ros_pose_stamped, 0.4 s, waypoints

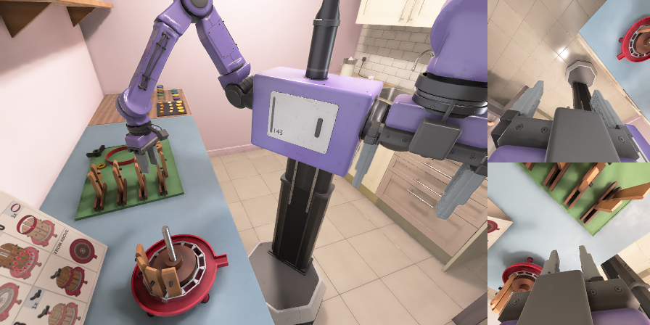R 401 -383 1046, 0 1 -100, -93 -36 -1, 40. L 389 260 1267, 0 0 -100, 0 -100 0, 94. Base. Camera 710 216 1468, -68 -48 -56, -59 81 2
right_pose: {position: {x: 0.4007, y: -0.3834, z: 1.0463}, orientation: {x: -0.825, y: 0.566, z: 0.000, w: 0.003}}
right_gripper: {position: 0.0405}
left_pose: {position: {x: 0.3889, y: 0.2598, z: 1.2668}, orientation: {x: 1.000, y: 0.001, z: 0.000, w: 0.000}}
left_gripper: {position: 0.0940}
base: {forward: 0.0000, left: 0.0000, turn_left: 0.000}

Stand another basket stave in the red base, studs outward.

right_pose: {position: {x: 0.3533, y: -0.4395, z: 1.0448}, orientation: {x: -0.663, y: 0.748, z: -0.002, w: 0.001}}
left_pose: {position: {x: 0.3888, y: 0.2596, z: 1.2669}, orientation: {x: 1.000, y: 0.001, z: 0.001, w: 0.000}}
base: {forward: 0.0002, left: 0.0000, turn_left: 0.000}
